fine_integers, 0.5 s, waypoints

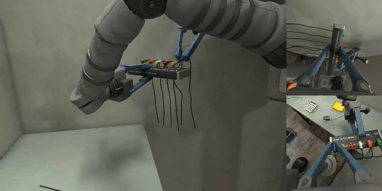R 328 271 315, -9 64 -77, 99 14 0, 9. L 437 332 260, 11 -99 9, -2 9 100, 24. Camera -161 899 417, 71 -65 -28, -69 -73 -5
32765,27083,31523,-16726,-19196,-6066,899,43747,33181,26015,14789,768,986,2401

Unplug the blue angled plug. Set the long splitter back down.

32749,27069,31532,-16723,-19193,-6077,14,43684,33105,26849,14531,788,965,0
